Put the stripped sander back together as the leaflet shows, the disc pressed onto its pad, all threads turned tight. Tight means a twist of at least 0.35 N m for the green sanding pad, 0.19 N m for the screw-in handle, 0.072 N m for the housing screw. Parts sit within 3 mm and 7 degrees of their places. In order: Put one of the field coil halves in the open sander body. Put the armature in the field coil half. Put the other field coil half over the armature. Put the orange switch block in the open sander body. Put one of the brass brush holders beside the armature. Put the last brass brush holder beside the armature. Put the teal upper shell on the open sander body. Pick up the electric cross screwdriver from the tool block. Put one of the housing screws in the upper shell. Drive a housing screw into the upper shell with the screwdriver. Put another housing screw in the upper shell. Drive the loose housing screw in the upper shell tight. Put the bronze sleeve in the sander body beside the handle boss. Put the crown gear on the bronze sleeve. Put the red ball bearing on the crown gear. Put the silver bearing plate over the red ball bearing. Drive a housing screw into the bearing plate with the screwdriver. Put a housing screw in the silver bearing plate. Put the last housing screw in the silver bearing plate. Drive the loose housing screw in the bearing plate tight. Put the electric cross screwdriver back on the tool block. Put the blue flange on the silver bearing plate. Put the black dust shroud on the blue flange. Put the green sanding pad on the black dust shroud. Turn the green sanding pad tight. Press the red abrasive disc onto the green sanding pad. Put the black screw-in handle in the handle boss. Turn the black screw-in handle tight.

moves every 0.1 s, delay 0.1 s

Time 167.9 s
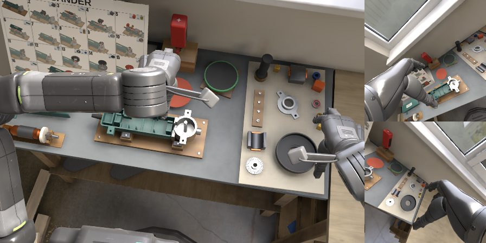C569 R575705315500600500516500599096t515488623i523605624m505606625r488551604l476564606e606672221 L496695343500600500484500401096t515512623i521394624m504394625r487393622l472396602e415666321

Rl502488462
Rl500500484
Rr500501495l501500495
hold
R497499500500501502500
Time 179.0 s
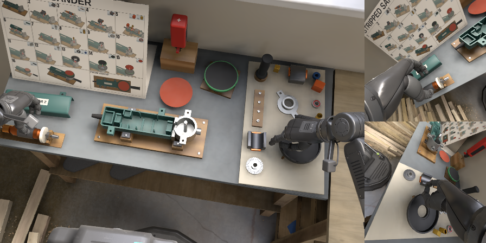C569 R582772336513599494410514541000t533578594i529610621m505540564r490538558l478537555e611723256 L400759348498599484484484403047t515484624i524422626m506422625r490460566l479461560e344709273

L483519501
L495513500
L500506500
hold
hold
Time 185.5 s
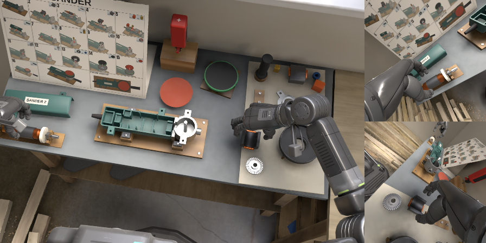C569 R553772345500600500402500520065t515507624i523587625m506587625r490540566l479539560e603730272 L391768348497599483484483403047t515484624i524422626m506422625r490460566l479461560e343709269

R500499499
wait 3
R501507499
R502513499
R501515499
R501512499
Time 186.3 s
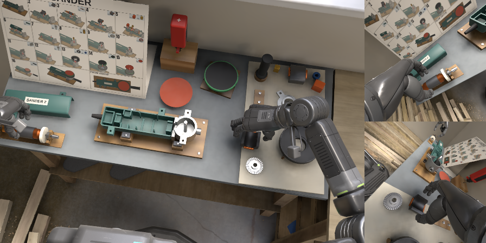C569 R553775345500600500402500520065t515507624i523587625m506587625r490540566l479539560e603731271 L391768348497599483484483403047t515484624i524422626m506422625r490460566l479461560e343709269

R500507499
hold
hold
hold
Rt500505500i500494500m500494500
Rt500511500i500488500m500489500
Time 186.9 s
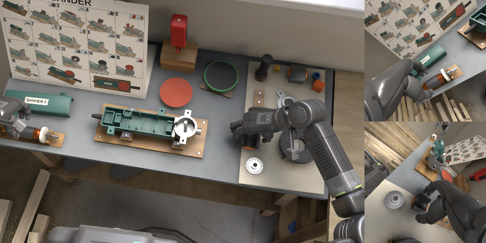C569 R553779345500600500402500520063t515508624i523586625m506586625r490540566l479539560e603732271 L391768348497599483484483403047t515484624i524422626m506422625r490460566l479461560e343709269

Rt500512500i500487500m500488500
Rt500511500i500488500m500488500
Rt500502500i500499500m500499500
Rt501512498i499497499m500497498r500500498l500500498
Rt501521496i499494498m500494497r500500497
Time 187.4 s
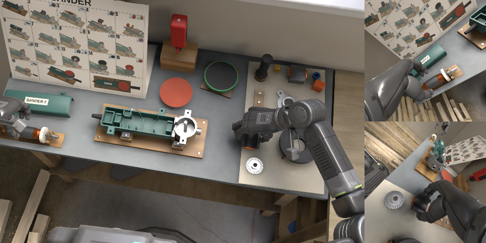C569 R553778345500600500402500520049t515513625i524576626m506577626r490540566l479539560e603732271 L391768348497599483484483403047t515484624i524422626m506422625r490460566l479461560e343709269

Rt501522496i499491498m500491497l500500497
Rt501522496i499487498m500488497r500500497
Rr500500497l501500497
Rr500500497
Rr500500497l501501498
Rr500500497l500500498
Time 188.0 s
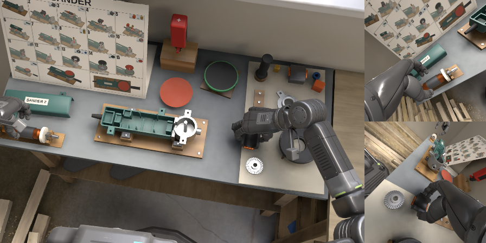C569 R553779345500600500402500520047t515515624i523577625m506577625r490540561l479539555e603732271 L391768348497599483484483403047t515484624i524422626m506422625r490460566l479461560e343709269

hold
Rr500501498l500500498
R500493500
R500481500
R498468500500501500500r499501499l500501499
R494457500500504500500
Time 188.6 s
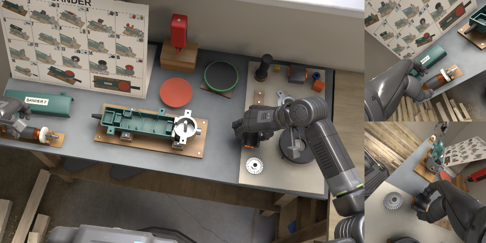C569 R553774345500600500402500520047t515515624i523577625m506577625r491541557l479540552e603731271 L391768349497599483484483403047t515484624i524422626m506422625r490460566l479461560e343709269

R487455500500508500500
R478457502500513500500r500501499l500501499e501483506
R471465502500517500500e499485508
R467474503500519501500e498489508
R467483503500520501500
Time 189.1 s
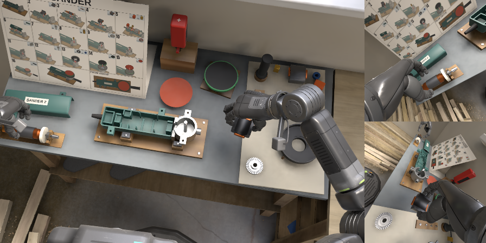C569 R542754346501600500409500540047t515515624i523577625m507577625r490542556l478541551e603724274 L391768348497599483484483403047t515484624i524422626m506422625r490460566l479461560e343709269

R467488503500520500500
R467491502500520500500
R467493503500520501500
R467493503500520501500
R466493503500520500500
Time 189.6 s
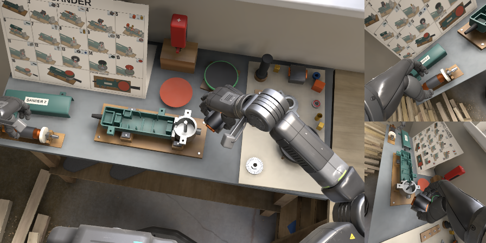C569 R523749348500600500432500573047t515515624i523577625m507577625r490542556l478542551e598721283 L391768348497599483484483403047t515484624i524422626m506422625r490460566l479461560e343710269

R467493502500520500500
R467493502500520500500
R468492503500520501500
R467493503500520501500
R467493502500520500500
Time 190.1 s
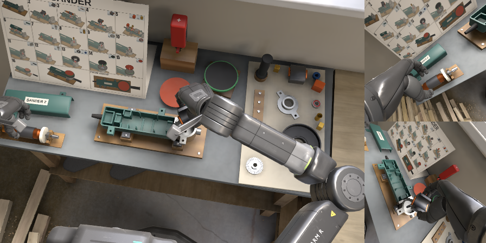C569 R507746350500600500459500591047t515515624i523577625m507577625r490542556l478542551e588719294 L391768349497599483484483403047t515484624i524422626m506422625r490460566l479461560e343710269

R467493502500520500500
R468493503501520500500e461488525
R467494503501520500500
R468498502500520500500
R467506502500520500500e453495519
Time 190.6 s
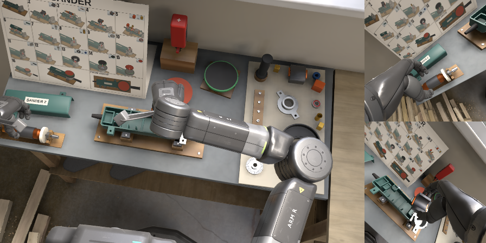C569 R489743352500600500494500600047t515515624i523577625m507577625r490542556l478542551e568714308 L391768349497599483484483403047t515484624i524422626m506422625r490460566l479461560e343709269

R473517502500517500500e463493513
R482530501500511500500e477501507
R492533500500506500500e489510502
R498526499e495513500
R500515499e497508500
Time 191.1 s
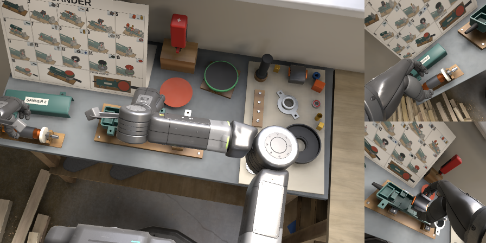C569 R478756353500600499516500599047t515515624i523577625m507577625r490542556l478542551e553714313 L391768349497599483484483403047t515484624i524422626m506422625r490460566l479461560e343709269

hold
hold
hold
hold
hold
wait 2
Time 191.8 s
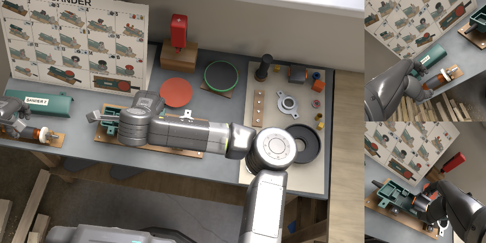C569 R478759353500600500516500599047t515515624i523577625m507577625r490542556l478542551e552717313 L391768349497599483484483403047t515484624i524422626m506422625r490460566l479461560e343709269

hold
Rt502522496r500501500
R502498498
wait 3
R503500499500501500500
R504501499
R504502499
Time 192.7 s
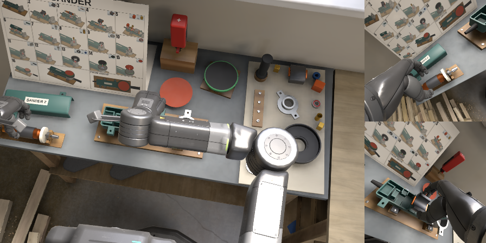C569 R479759352500600499517500599047t516515624i523577625m507577625r490543556l478542551e553717313 L391768349497599483484483403047t515484624i524422626m506422625r490460566l479461560e343709269

R502502499
R501502498
R500502499
R500503499
R501506499
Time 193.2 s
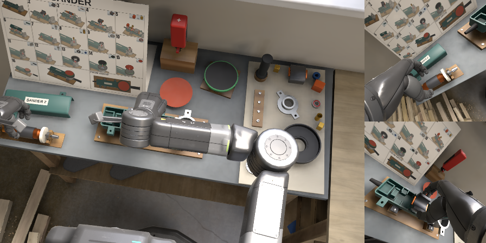C569 R479761352500600500517500599047t516515624i523577625m507577625r490543556l478542551e553718313 L391768349497599483484483403047t515484624i524422626m506422625r490460566l479461560e343709269

R502509499
R501510499
R501509499
R501506499
R501502499
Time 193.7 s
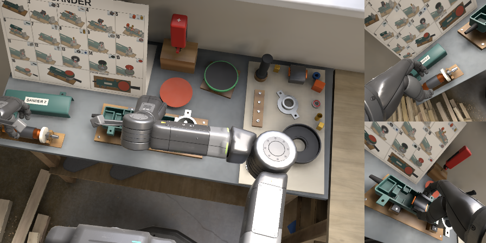C569 R479766352500600499517500599047t516515624i524577625m507577625r490543556l478542551e553721313 L391768349497599483484483403047t515484624i524422626m506422625r490460566l479461560e343709269

R501501499
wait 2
Rt501517497i500492499m499492498
Rt500506500i500497500m500497500
Rt500499500i500501500m500501500
Rt500499500
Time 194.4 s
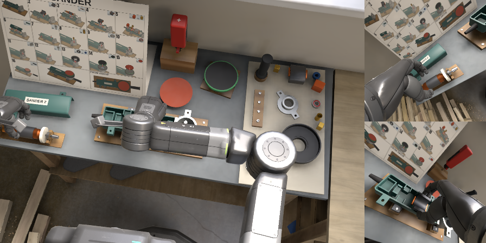C569 R479767352500600500517500599048t516515624i524577625m506577625r490543556l478542551e553721312 L391768349497599483484483403047t515484624i524422626m506422625r490460566l479461560e343709269

Rt500499500i500502500m500502500
Rt500498500i500502500m500503500
Rt500495500i500505500m500506500r500499501l500499501
Rt500496500r500497503
Rt499498500r500498506l500499504
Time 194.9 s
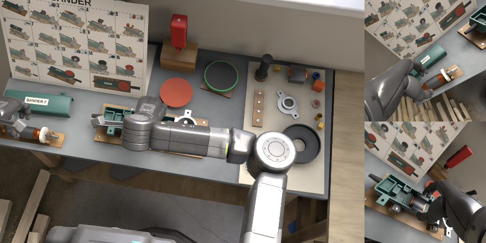C569 R479767352500600500517500599057t516510625i524581625m507582625r490542557l478541551e553721312 L391768349497599483484483403047t515484624i524422626m506422625r490460566l479461560e343709269

Ri500502500r500499504
Rr500500503l501499506
Rr500500502
Rr500500502l501499504
Rr500500502l500500502
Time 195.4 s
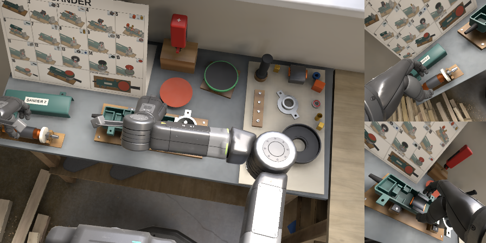C569 R479767352500600499517500599060t515509625i524584625m507584625r490540562l479539557e553721312 L391768349497599483484483403047t515484624i524422626m506422625r490460566l479461560e343709269

Rr500500502
R501495499r500500502l500500501
R501491499r500500502
R501491499
hold
hold
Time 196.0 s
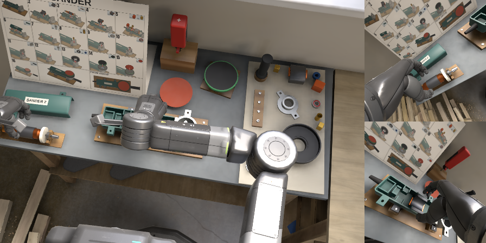C569 R479765352500600499517501599060t515509625i524584625m507584625r490540566l479539560e553720313 L391768349497599483484483403047t515484624i524422626m506422625r490460566l479461560e343709269

hold
Ri500501501m500499500
Rt500495500i498507501m499489497
Rt500488500i495514500m498468479
Rt500482499i494518498m499463461
Rt500483498i493515497m501474456
Rm501490474
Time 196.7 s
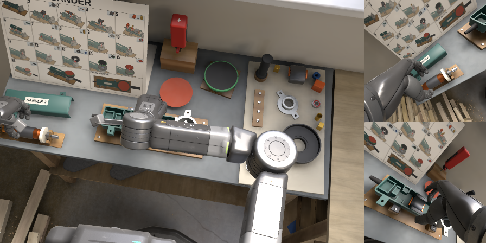C569 R479764352500600499517500599062t515498625i520598626m505553605r490540566l479539560e553720313 L391768349497599483484483403047t515484624i524422626m506422625r490460566l479461560e343709269

Rm501497490
Rm500500495
hold
hold
Rm500500499
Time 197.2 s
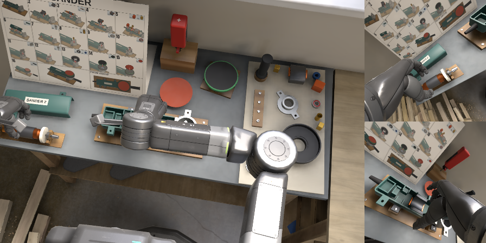C569 R479764352500600499517500599072t515488623i515606623m506544574r490540566l479539560e553720313 L391768349497599483484483403047t515484624i524422626m506422625r490460566l479461560e343709269

hold
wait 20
R502487499t500507502i500492502 L502506498
R504475500t500513502i500485502 L503514497
R513466504501500500500t500516501i500483501e510479499 L502519497
R525466509501500500500t500512500i500487500 L501520499
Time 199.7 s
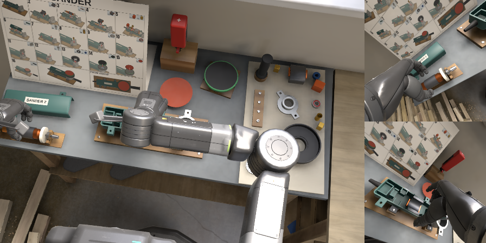C569 R480758353500600500517500599058t515497625i515595625m506544574r490540566l479539560e554718313 L392772348497599483484483403047t515484624i524422626m506422625r490460566l479461560e343710269

R539475514502500500500t500509499i500495500 L501517499
R549488517503500500500t500505500i500496500 L501512499
R553495519503500500500t500505500i500495500 L501505499
R553498519503500500500t500509500i500489500m500500498r500500498l500500498e537499481
R553499519503500499500t500501500i500500501m501500500r499500500l501500500
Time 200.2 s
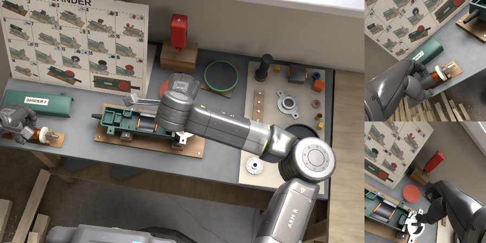C569 R503749362500600504517496599039t515509624i515583625m506544574r490540566l479539560e570713307 L392779348497599483484483403047t515484624i524422626m506422625r490460566l479461560e343710270

R553499519503499499500i500503500r500500501
R553498519503499500500m500500501r500500501l500500501
R554498520503500500500
R553499520503500499500e523499480
R553499519503500499500e520498481
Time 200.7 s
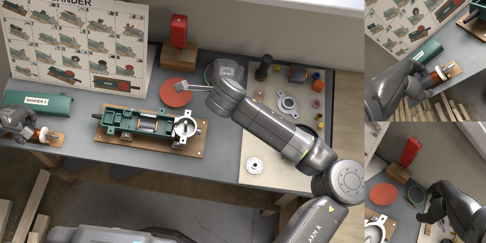C569 R533749374502600509516491598040t515510624i515584625m506544574r490540566l479539560e589713294 L392779348497599483484483403047t515484624i524422626m506422625r490460566l479461560e343710270

R553498519503500500500e518500482
R553499519503500500500e515502484
R554500519503500499500e512502486 L501499499
R553498519504500499500e510501488
R553498520504500500500e507501491
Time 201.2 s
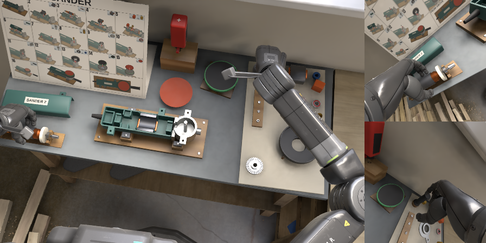C569 R558749384502599514515486598040t515509624i515584625m506544574r490540566l479539560e596714287 L392779348497599483484483403047t515484624i524422626m506422625r490460566l479461560e343710270

R552500519503500500500e505502493
R552502519503500500500e502502497
R550508518503500499500
R542519515503500499500
R532532511
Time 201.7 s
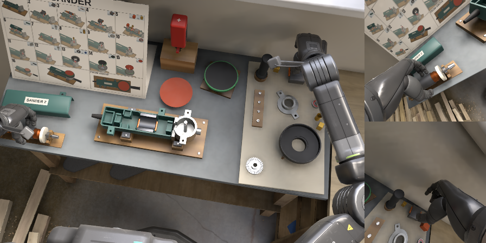C569 R585751395503598519515481597040t515509624i515584625m506544574r490540566l479539560e597715285 L392779348497599483484483403047t515484624i524422626m506422625r490460566l479461560e343710270

R519539506502500500500
R509539503
R503531500
R500519499
R499508499
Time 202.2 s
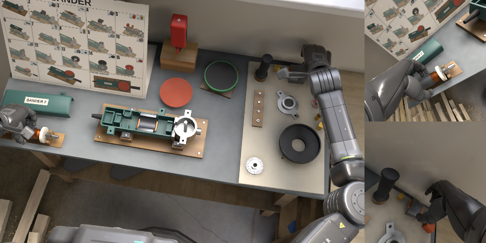C569 R592770397503598520515479597040t515509624i515584625m506544574r490540566l479539560e595723286 L392779348497599483484483403047t515484624i524422626m506422625r490460566l479461560e343710270

hold
hold
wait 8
Lt500494500i500506500m500506500
Lt500488500i500512500m500511500
Lt500488500i500513500m500512500
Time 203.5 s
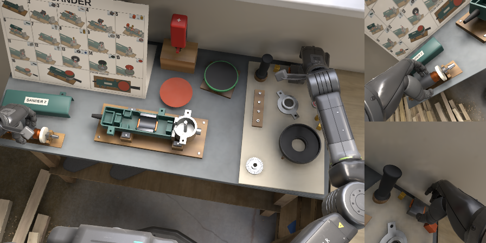C569 R592771397503598521515479597040t515509624i515584625m506544574r490540566l479539560e595724286 L392779348497599483484483403041t515481624i524425626m506425625r490460566l479461560e343710270

R501499499 Lt500489500i500513500m500512500
Lt500495499i499504499m500502499l500500499
L500499498t502481494i498509496m500507496r500500497l500500498
Lt503467487i497514494m500512493l500500497
Lt504465486i498517494m500515493r500500497
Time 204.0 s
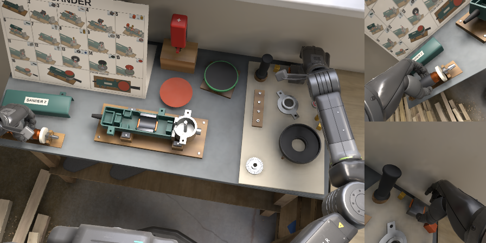C569 R592771397503598521515479597040t515509624i515584625m506544574r490540566l479539560e595724286 L392779348497599483484483403029t515475625i524432626m506431625r490460565l479461559e343710270

Lt504465486i498520494m499517493r500500497l501500497
Lt504466487r500500497
Lr500500497l501499498
Lr500500497l500500498
hold
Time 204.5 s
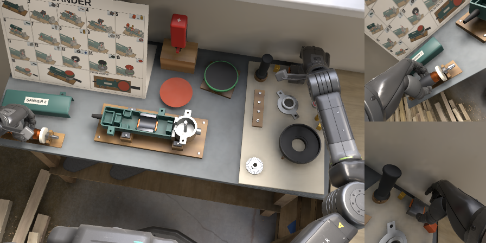C569 R592771397503598521515479597040t515509624i515584625m506544574r490540566l479539560e595724286 L392779348497599483484483403027t515475624i524432626m506432625r491460560l479460555e343710270

Lr500499497l500500498
hold
L500493499
L500483499r499499499l500499499
L504470499
